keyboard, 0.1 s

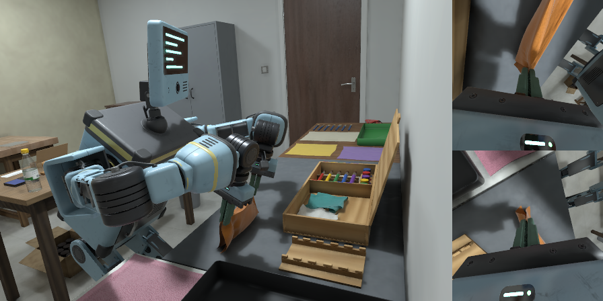R -40 394 776, -28 95 13, -71 -29 64, 3. L 52 393 962, -26 96 13, -94 -28 21, 2. Base. Camera 495, -2 25 97, 100 9 0

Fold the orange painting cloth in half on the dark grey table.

R> d1 f1 s1 z2 L> d1 f1 s1 z2
